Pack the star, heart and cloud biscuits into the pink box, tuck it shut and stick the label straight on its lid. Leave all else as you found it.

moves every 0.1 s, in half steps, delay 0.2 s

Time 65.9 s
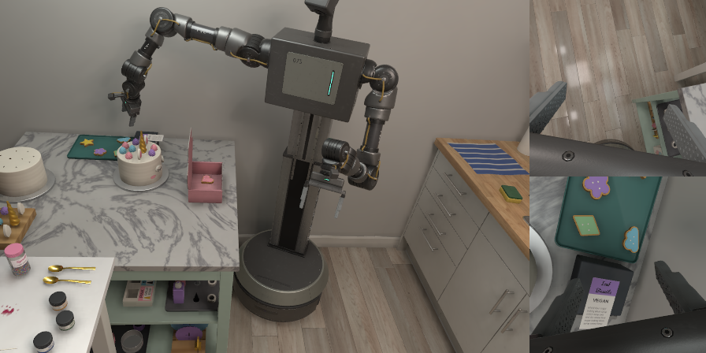C536 R354731666468590530456458579081e410619665 L566718502483585450405500532110e620722568

R398394507474542533500
R401390516470542535500
R407390524466544537500
R408386532462544539500
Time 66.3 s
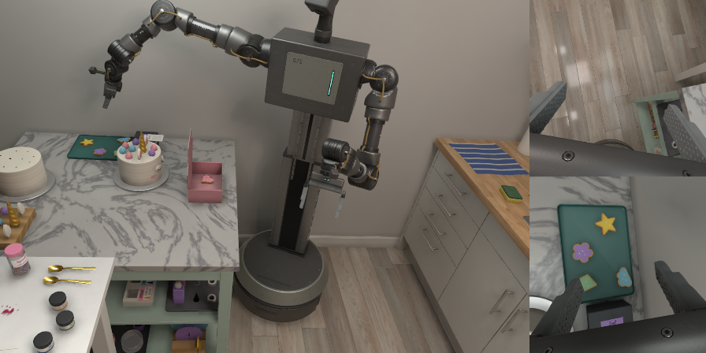C536 R333709668456586526491467594081e412613666 L566719502483585450405500532110e620722568

R419392535460542538500
R440416532469532529500e511484521
R463444522480520520500
R483474509490508510500
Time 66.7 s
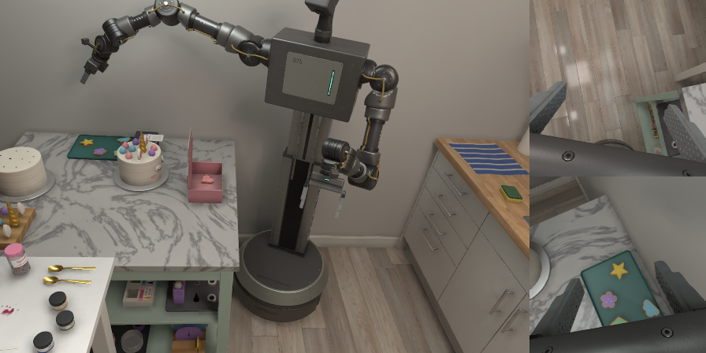C536 R317688675442579520525494597081e414609671 L566718502483585450405500532110e620722568

hold
hold
hold
hold
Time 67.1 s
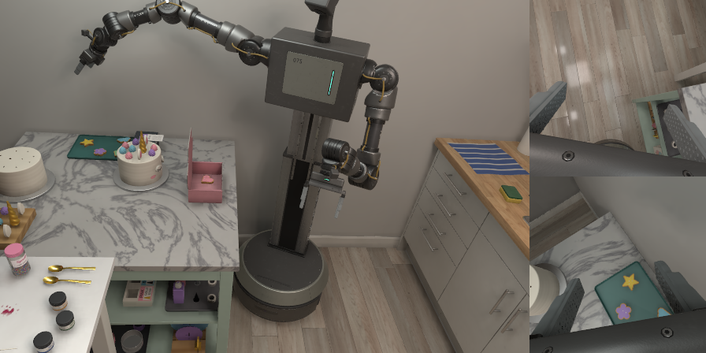C536 R314685676439577518529500596081e415608672 L566719502483585450405500532110e620722568

hold
R500506500e500506497 L500506500e498508499
R500514500e500516497 L500514500e498516499
R500524500e500524500 L500524500e498524499
R501528498e500530500 L500530500e500530500
R502538501e500538500 L500538500e500538500
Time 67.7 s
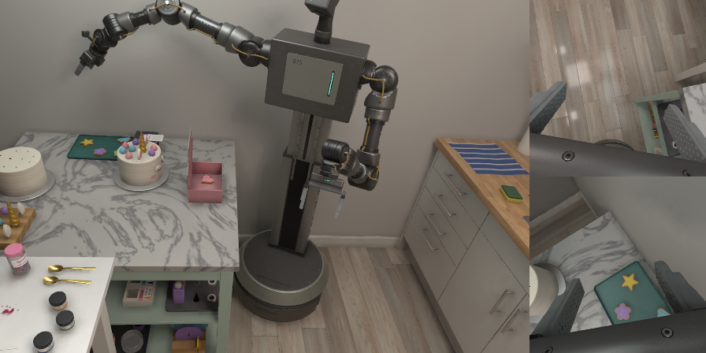C536 R314687676439577518528500596081e414611672 L566721502483585450405500532110e620725568

R502542501e500544500 L502544501e500542500
R500550500e500548500 L501550498e503546502
R501552498e497550500 L501552498e505546504
R500550500e500548500 L500550500e503544502
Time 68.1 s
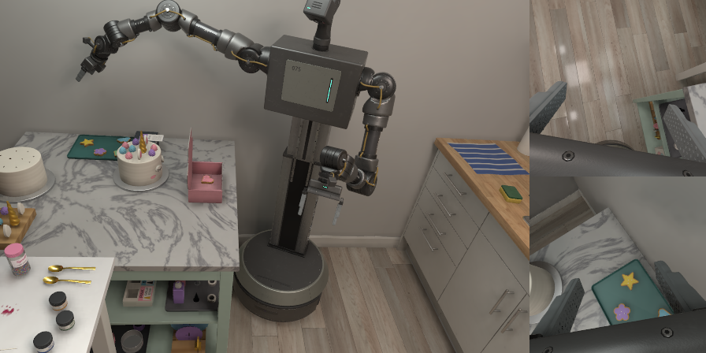C536 R314695676439577518529500596081e414620672 L566729502483585450405500532110e621734569

R500544500e500544500 L500544500e502544501
R502544501e500546500 L502544501e502544501
R503544500e500544500 L501544498e500544500
R503542500e500544500 L500542500e498544499
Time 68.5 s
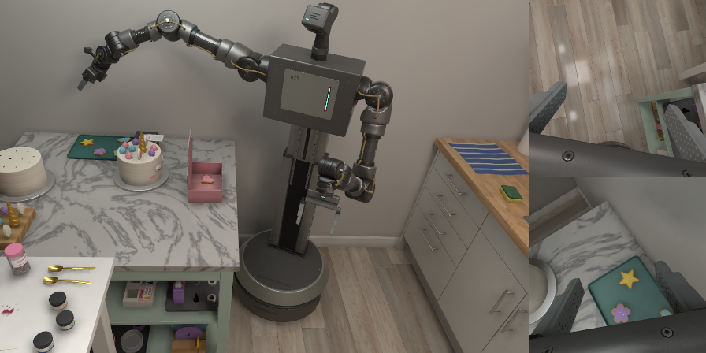C536 R314705676439577518528500596081e414630672 L566739502483585450405500532110e621743569

R500540500e500542500 L500540500e498544499
R500542500e498546499 L500544500e500544500
R500544500e498544499 L500544500e500544500
R500542500e500542500 L500542500e500544500
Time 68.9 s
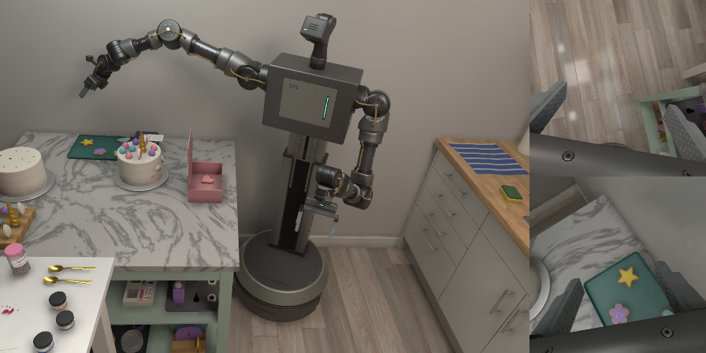C536 R314714676439577518528500596081e414639672 L566748502483585450405500532110e621752569

R500542500e500544500 L502542501e500544500
R500542500e500544500 L503544500e500546500
R500546500e500546500 L501546498e500546500
R500542500e500544500 L500544500e498544499
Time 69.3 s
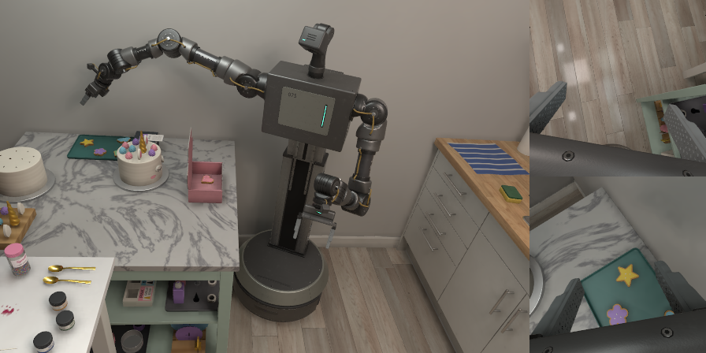C536 R314724676439577518528500596081e414648672 L566757502483585450405500532110e621761569

R503546500e500546500 L500546500e500546500
R500546500e500546500 L500546500e502544501
R500544500e500544500 L500544500e502542501
R500540500e500542500 L500542500e500542500
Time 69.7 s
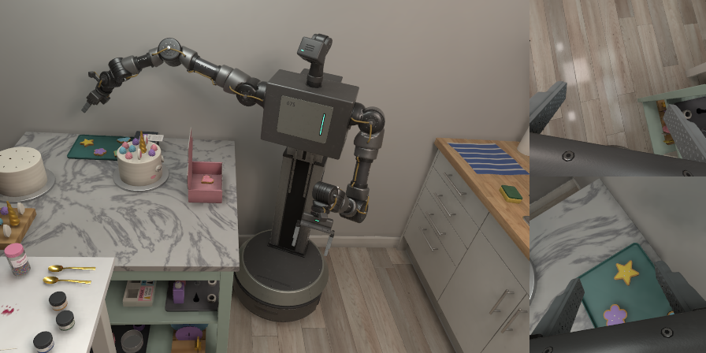C536 R314733676439577518528500596081e414657672 L566767502483585450405500532110e621771569

R503538500e500540500 L500538500e498542499
R503540500e500542500 L502540501e500542500
R500544500e500544500 L502544501e502544501
R500546500e498546499 L500546500e502544501
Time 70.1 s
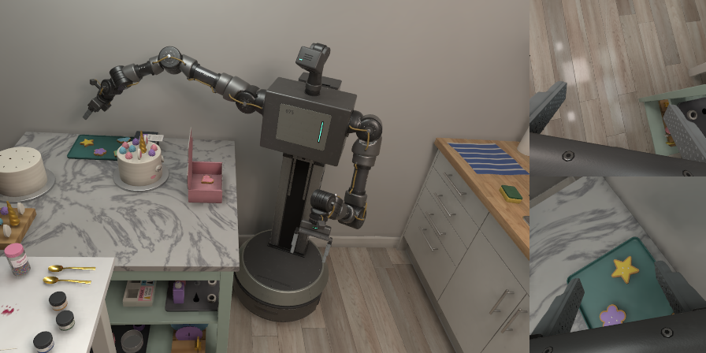C536 R314742676439577518528500596081e414666672 L566775502483585450405500532110e621779569

R500540500e500542500 L500540500e498542499
R500540500e500542500 L501540498e498542499
R502542501e500542500 L501544498e500544500
R502544501e500544500 L500546500e500544500
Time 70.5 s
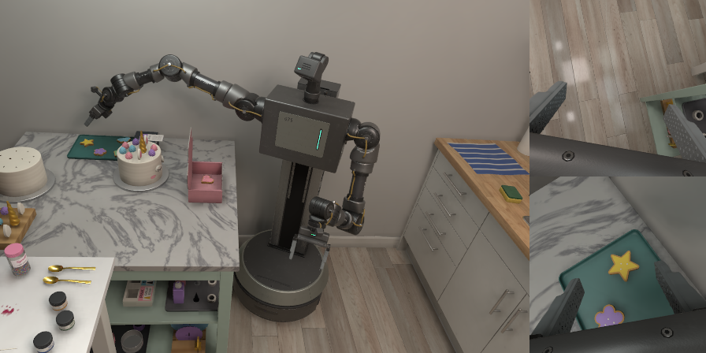C536 R314751676439577518528500596081e414675672 L566784502483585450405500532110e621788569

R500540500e500542500 L500542500e498542499
R500542500e500544500 L500542500e500544500
R501544498e500546500 L500544500e500544500
R501542498e500542500 L500542500e500544500
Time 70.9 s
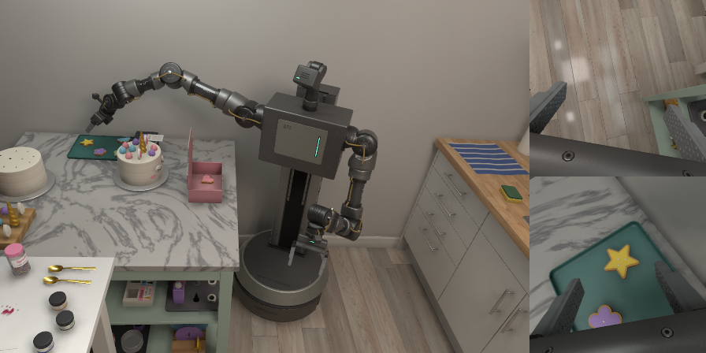C536 R314759676439577518528500596081e414684672 L566793502483585450405500532110e621797569

R500536500e501538498 L502536501e497542498
R500526500e501532498 L502528501e494538495
R502518501e501524498 L500520500e495528496
R502510501e500514500 L500512500e497514498
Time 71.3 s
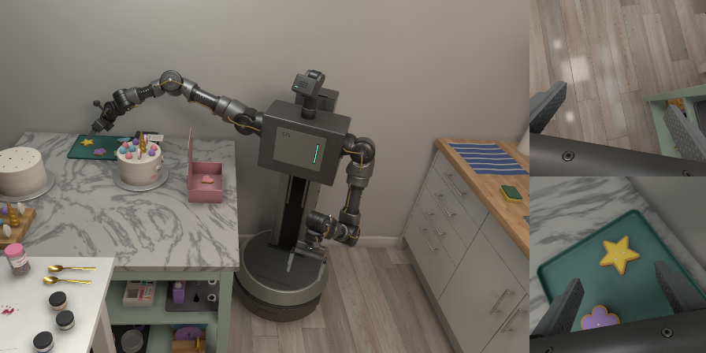C536 R314768676439577518528500596081e414692672 L566801502483585450405500532110e621806568

hold
R500502500
hold
hold
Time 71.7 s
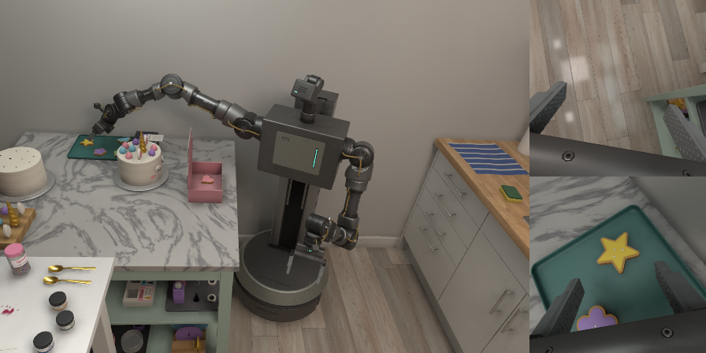C536 R314769676439577518528500596081e415693672 L566803502483585450405500532110e620808568

hold
R486516505
R472532506500500503497
R463546509
R460544509500500503500
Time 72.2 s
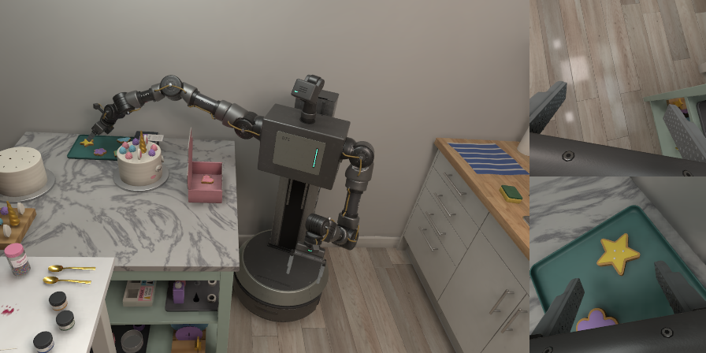C536 R312772677439577518528500596080e413698671 L566803502483585450405500532110e620808568

R468536508
R478526508
R482516506500500503500
R485516506
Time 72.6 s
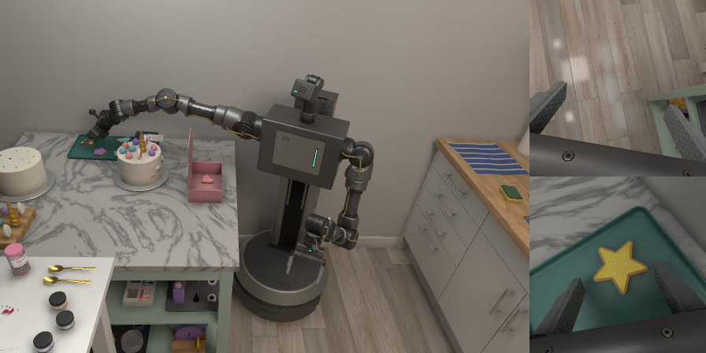C536 R305780678438576519529500596078e409711666 L566803502483585450405500532110e620808568

R489514504
hold
hold
hold
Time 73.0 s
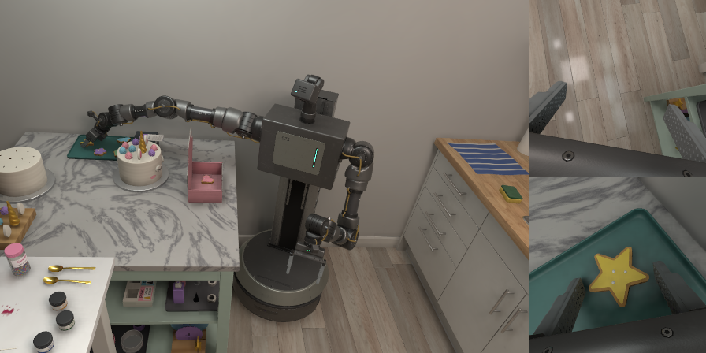C536 R303783679437576519529500596078e409715662 L566804502483585450405500532110e620808568

R502500501500500500497
hold
hold
R500500500500500500497
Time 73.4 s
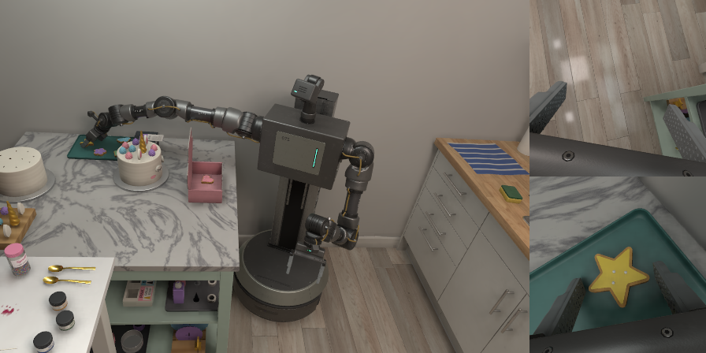C536 R303783679437576519529500596075e409715663 L566804502483585450405500532110e620808568

hold
R500498500500500500497
hold
R500500500500500500497
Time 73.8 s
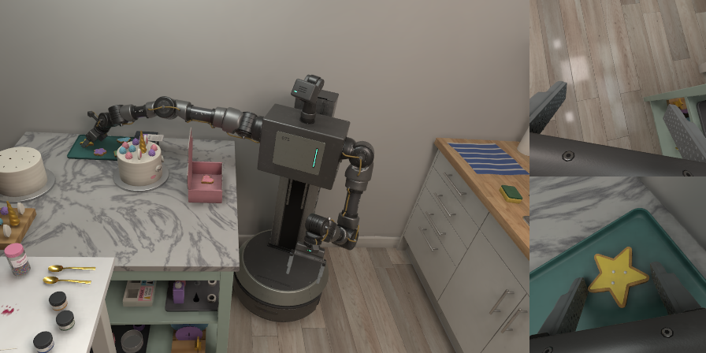C536 R303783679437576519529500596069e409716662 L566804502483585450405500532110e620808568

hold
R501500498500500500497
hold
hold
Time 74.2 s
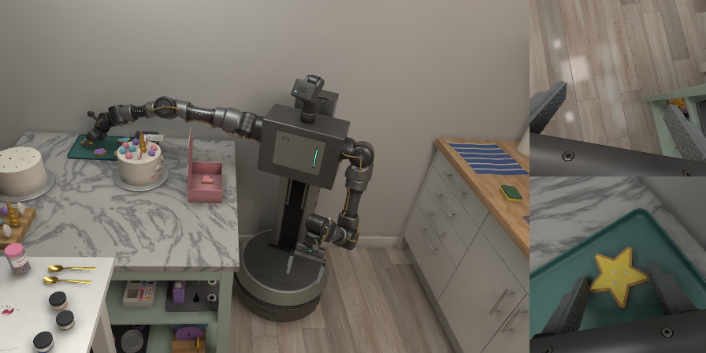C536 R303783679437576519529500596066e409715662 L566804502483585450405500532110e620808568

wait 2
R500498500
R500494500e500500500 L500494500e500494500
R500484500e500492500 L500486500e500484500
R502476501e500480500 L501476498e500476500
